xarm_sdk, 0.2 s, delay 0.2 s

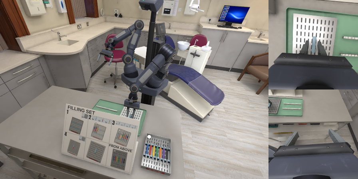R 297 -303 234, 74 20 -64, 38 -91 15, 110. L 522 221 38, 36 14 -92, 37 -93 0, 31. Base. Camera 1024 601 758, -65 -47 -60, -61 79 5
right.set_servo_cartesian([297.4, -302.5, 234.0, 166.6, -49.1, 32.6])
right.set_gripper_position(850)
left.set_servo_cartesian([522.2, 220.8, 37.9, 179.9, -22.9, 21.8])
left.set_gripper_position(240)
base.move(0.0, 0.0, 0.0)

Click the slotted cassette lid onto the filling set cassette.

right.set_servo_cartesian([297.3, -302.5, 234.0, 166.5, -49.1, 32.7])
left.set_servo_cartesian([522.0, 220.4, 31.1, 179.8, -22.9, 21.8])
left.set_gripper_position(0)
base.move(-0.1, 0.0, 0.0)
